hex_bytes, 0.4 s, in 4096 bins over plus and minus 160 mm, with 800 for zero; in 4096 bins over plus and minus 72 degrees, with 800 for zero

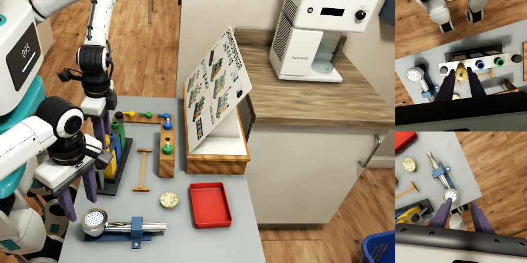R -203 625 433, 0 100 0, -52 0 -85, 50. L -209 645 680, 0 100 0, 7 0 100, 32. Base. Camera 1638, 7 65 75, 100 -10 0

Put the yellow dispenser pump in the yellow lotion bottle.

8008008008008008009B18178208CC8BD7997FFD3F800800800
